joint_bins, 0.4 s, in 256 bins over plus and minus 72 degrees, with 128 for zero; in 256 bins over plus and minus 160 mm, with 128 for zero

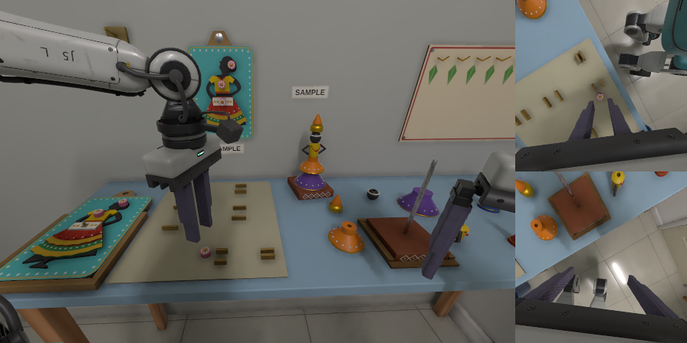R joints 118 26 -92 90 -64 100 -114, 440 -95 95, 0 0 -100, 0 -100 0, 128. L joints 2 133 14 122 -45 79 -41, 320 317 73, 0 0 -100, -96 -29 0, 32. Torso joints 118. Base. Head 36 26. Camera 144 54 334, 73 53 -44, 59 -81 0

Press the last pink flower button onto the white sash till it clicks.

128 128 128 128 128 128 128 255 126 128 128 130 127 125 131 63 128 128 128 128 128 128
